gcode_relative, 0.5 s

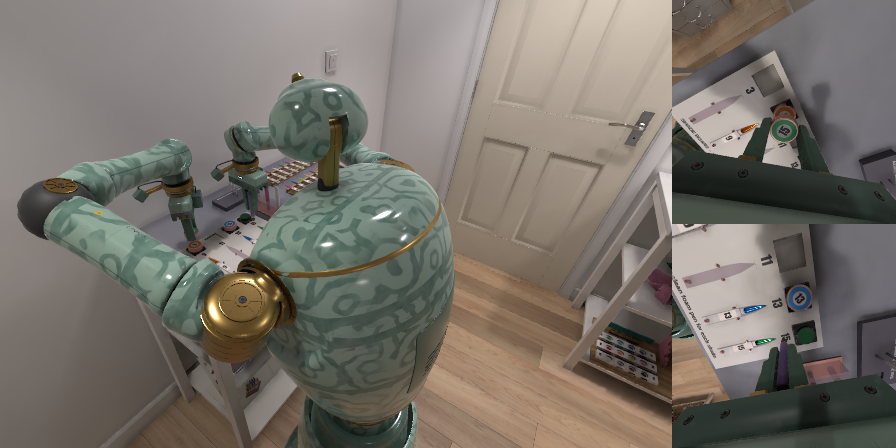R 488 -125 83, 0 0 -100, 100 -1 0, 11. L 525 54 83, 0 0 -100, 77 -64 0, 36. Base. Camera -169 420 625, 44 -68 -59, -82 -57 3

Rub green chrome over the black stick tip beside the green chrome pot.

T1 G91 G1 X-42.1 Y1.9 Z-9.2 A-0.1 B0.1 C0.0 S0.1
T2 G91 G1 X0.0 Y0.0 Z0.0 A0.0 B0.0 C0.0 S22.1
